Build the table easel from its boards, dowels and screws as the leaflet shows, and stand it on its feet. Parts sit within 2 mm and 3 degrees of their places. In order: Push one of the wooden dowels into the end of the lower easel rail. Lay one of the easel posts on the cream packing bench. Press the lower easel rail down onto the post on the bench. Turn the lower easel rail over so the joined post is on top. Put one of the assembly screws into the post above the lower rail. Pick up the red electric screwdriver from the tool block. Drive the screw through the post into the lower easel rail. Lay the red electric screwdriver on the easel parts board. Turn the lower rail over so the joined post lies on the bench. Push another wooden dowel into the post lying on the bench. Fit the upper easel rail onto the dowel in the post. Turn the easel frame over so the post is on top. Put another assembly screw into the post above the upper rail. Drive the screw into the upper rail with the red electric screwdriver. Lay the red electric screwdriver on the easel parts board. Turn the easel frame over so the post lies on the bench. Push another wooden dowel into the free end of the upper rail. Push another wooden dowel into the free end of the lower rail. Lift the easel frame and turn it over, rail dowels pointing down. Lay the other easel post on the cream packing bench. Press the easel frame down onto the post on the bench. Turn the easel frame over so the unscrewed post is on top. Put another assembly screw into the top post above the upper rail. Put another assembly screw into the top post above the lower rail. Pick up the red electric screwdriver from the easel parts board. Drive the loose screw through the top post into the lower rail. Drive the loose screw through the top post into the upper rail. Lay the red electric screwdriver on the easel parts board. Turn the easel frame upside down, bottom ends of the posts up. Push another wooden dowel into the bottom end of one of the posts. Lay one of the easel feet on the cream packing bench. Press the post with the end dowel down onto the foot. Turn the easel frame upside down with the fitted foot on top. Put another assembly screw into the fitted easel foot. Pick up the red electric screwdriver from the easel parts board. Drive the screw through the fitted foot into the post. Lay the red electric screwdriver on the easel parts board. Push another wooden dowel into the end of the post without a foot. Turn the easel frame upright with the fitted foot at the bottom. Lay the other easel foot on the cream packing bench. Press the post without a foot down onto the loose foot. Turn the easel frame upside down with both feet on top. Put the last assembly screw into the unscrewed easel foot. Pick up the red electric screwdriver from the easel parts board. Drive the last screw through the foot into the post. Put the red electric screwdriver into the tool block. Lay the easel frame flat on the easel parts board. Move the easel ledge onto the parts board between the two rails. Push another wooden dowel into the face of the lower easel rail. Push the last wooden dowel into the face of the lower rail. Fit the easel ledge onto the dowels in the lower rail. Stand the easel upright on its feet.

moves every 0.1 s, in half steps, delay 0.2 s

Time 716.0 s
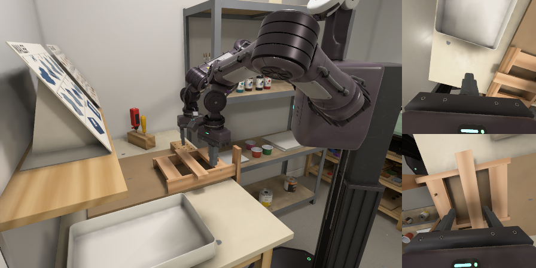C521 R492601482500600500408500462066e553507519 L513593416500600500440500580000e539501350

hold
hold
hold
hold
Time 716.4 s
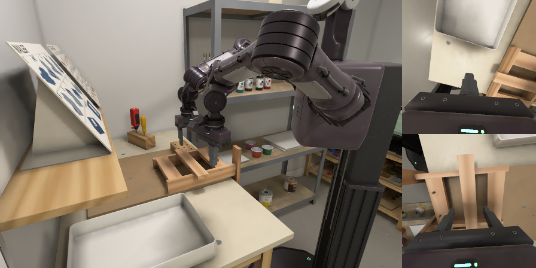C521 R491601481501600500410501457066e552506518 L513593416500600500440500580000e539501350

R505498502
hold
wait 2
R503508501
R503518501
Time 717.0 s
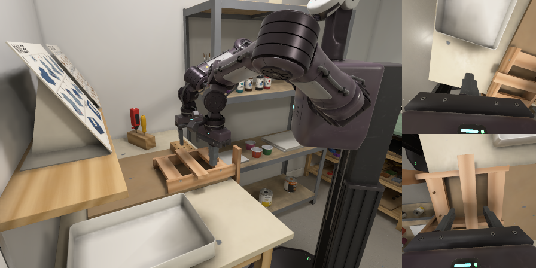C521 R491601481501600500409501457066e552506518 L513593416500600500440500580000e539501350

R503534501e492516493
R502548499499498503500
R502558499
R503562501
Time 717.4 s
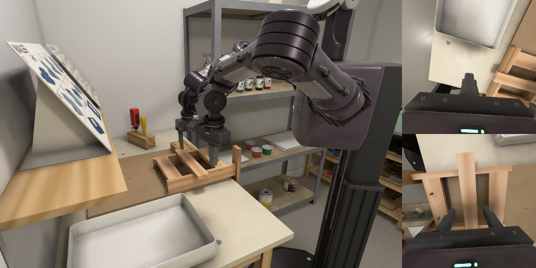C521 R491608480500600500410500457066e551510518 L513593416500600500440500580000e539501350

R503554501
R503544501
R503534501
R503530501
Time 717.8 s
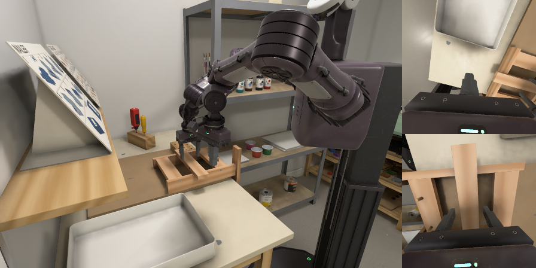C521 R491620480500600500410500457066e549517517 L513593416500600500440500580000e539501350

R503520501
R503512501
R503504501
hold
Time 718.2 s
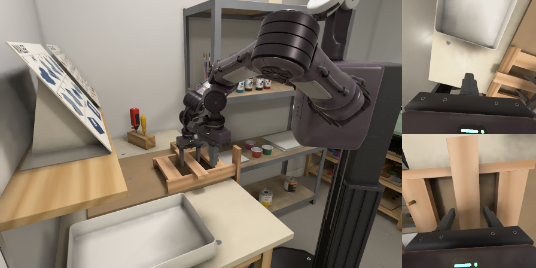C521 R491625480500600500410500457066e548520517 L513593416500600500440500580000e539501350

hold
R504498503500500500460
R503498501500500500460
R503498501500500500460
R503498501500500500460
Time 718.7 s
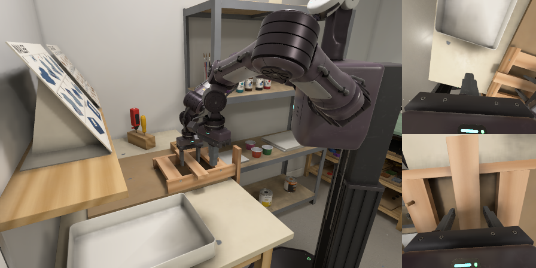C521 R491626480500600500410500457063e548520517 L513593416500600500440500580000e539501350

R503498501500500500460
R504500503500500500490
R504500503500500500490
R504498503500500500490
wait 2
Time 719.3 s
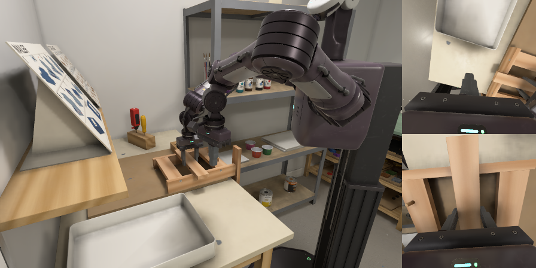C521 R491626480500600500410500457050e548520516 L513593416500600500440500580000e539501350

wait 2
R503492501
R503482501
R503466501499502503500
R503454501499506503500
R505448502496514505500e511474517
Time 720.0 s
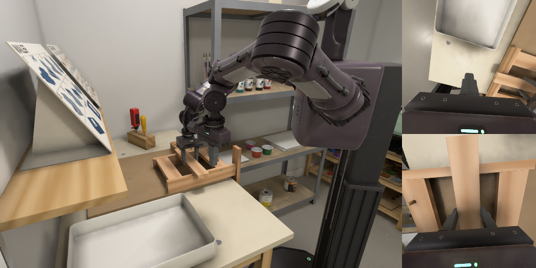C521 R491623480500600500410500457050e548518518 L513593416500600500440500580000e539501350

R506446503491522509500e518472534
R507452505487534514500
R509458504483542516500
R510462506482548516500
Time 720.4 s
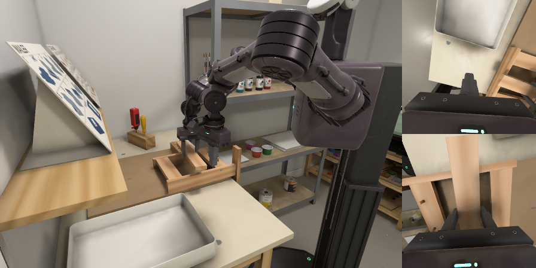C521 R491612480494600496405493470050e553512526 L513593416500600500440500580000e539500350

R508462507480550517500
R507462505480550517500
R509460504477548517500e536506551
R509460504474548516500e539506549
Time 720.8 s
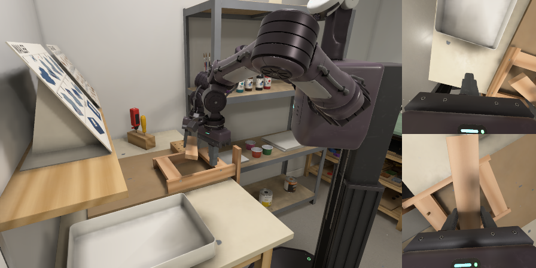C521 R493604481478597487403479508050e561513541 L513593416500600500440500580000e539501350

R510462506473546514500e542510550
R512464505471546513500e541518548
R513468507468544512500e546520548
R516472510465542511500
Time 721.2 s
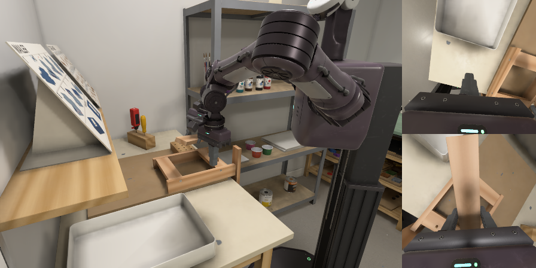C521 R494596483461590480416474547050e570515553 L513593416500600500440500580000e539501350

R519476510463542511500
R523482513462540509500
R526488516459538508500
R529492516458538506500
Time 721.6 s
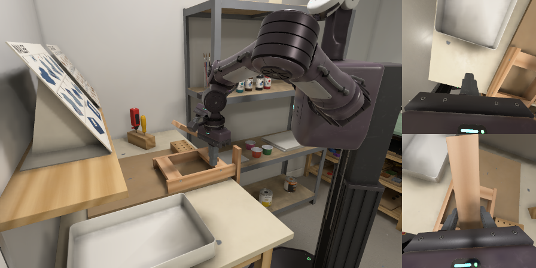C521 R497590485446579472439486578050e582522563 L513593416500600500440500580000e539501350

R529492516456536507500
R529494516456534507500e576532528
R529496516456534507500
R526498516454532506500
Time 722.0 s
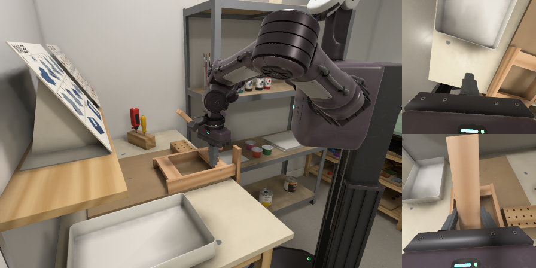C521 R503589489433566465464512592050e599530571 L513593417500600500440500580000e539501350

R525504514451528505500
R523508513451526505500
R519512510451524505500
R517518507448520505500
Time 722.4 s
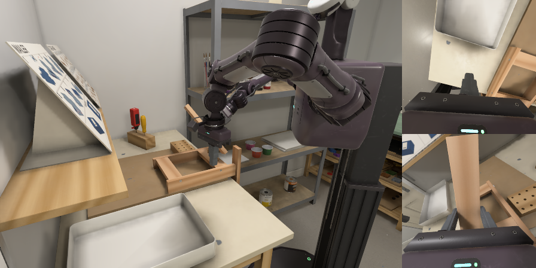C521 R509590492422550462485545588050e614537574 L513593417500600500440500580000e539501350

R514522506446518504500
R513524507446516504500
R513524507446514504500 L502500504
R514524506445512502500e480524497 L508502523500498500500
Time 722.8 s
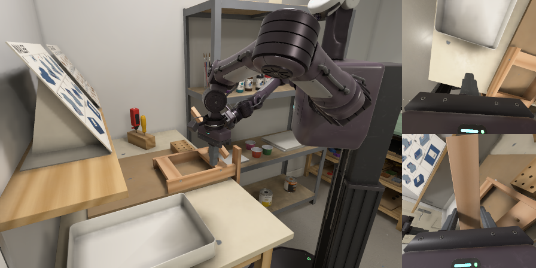C521 R512594494415532458497576565050e619542574 L513593417500600500440500580000e539501350

R514524506445510502500e470526495 L513504547500496500500
R513524507447508503500e471536493 L520508573500496500500
R513528507450508504500e469546489 L524510593500494500500
R510532506461506503500e468544487 L526512601500492500500
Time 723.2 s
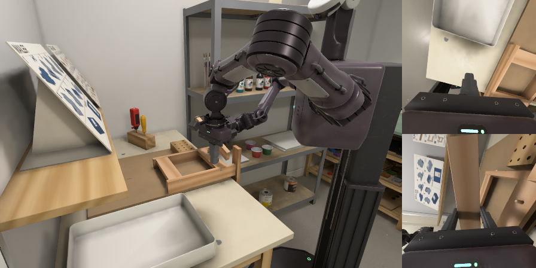C521 R514600496411513455500596528050e614548573 L515594424500600500438500579000e534499359

R509536504471504501500e470540486 L526512601501494502500
R505536502485502501500 L525512600501494502500
R504534498496502500500 L526510597500492500500e485506600
R501524497 L526510597502492499500e493508599
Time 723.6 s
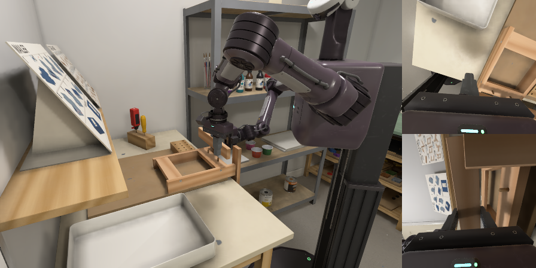C521 R516608498410501457500600501050e609556570 L520597447500600500435500576000e527500381

R501514497 L526510597503494501500e498514596
R501504497500500500500 L523510587503494501500e503516587
L518508574
L513506550500496500500
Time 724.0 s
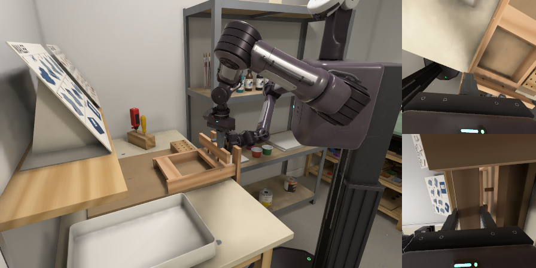C521 R516613498409500458500600500050e607559569 L525599469500600500431500572000e527502402

L508502528
L506500511
hold
hold
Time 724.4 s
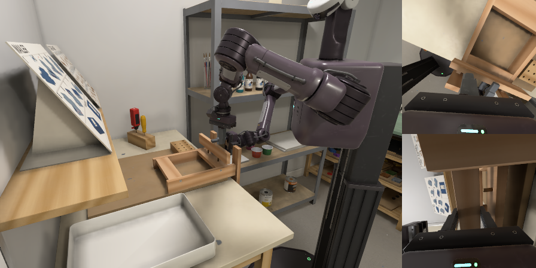C521 R516613498409500458500600500050e607559569 L527600479500600499429500570000e528503410

hold
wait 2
R501498497 L500498496
R500498496 L499498494
L501498493
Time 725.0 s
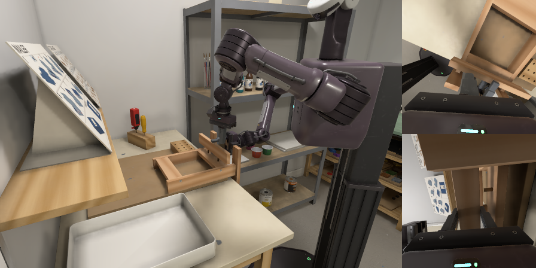C521 R516613498409500458500600500050e607559569 L527600479500600500429500570000e528503409

hold
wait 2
R504500498
R504504500501500502500 L501500497
R504506500
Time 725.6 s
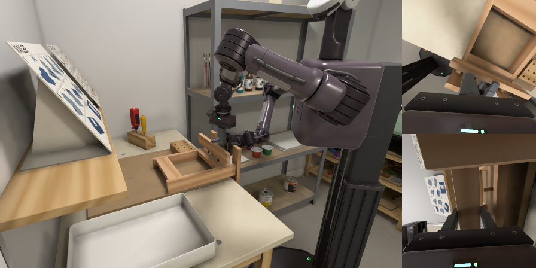C521 R516613497409500458500600500050e607559569 L527600479500600500429500570000e528503409

R504506498
R502506499
R502506499
R502506499
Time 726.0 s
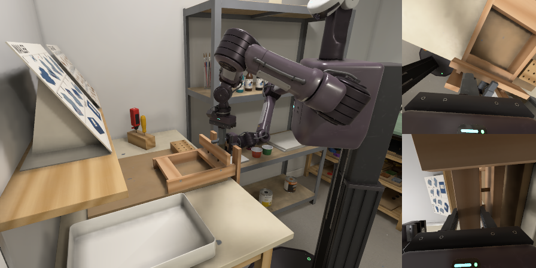C521 R517615498409500458500600500050e606560569 L526601479500600500429500570000e528503409

R502506499
R503504496
R503506496
hold
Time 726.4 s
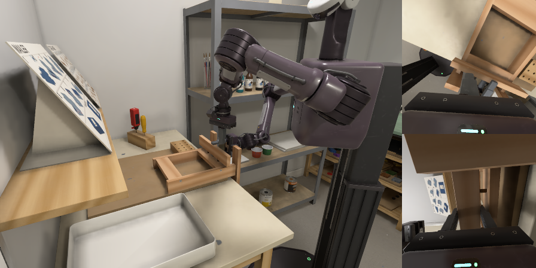C521 R516616498409499458499600500050e606561568 L527601479500600500429500570000e528503409

hold
R503504496
R503502496
R503500496
R503498496500500500510
R503496496500500500505
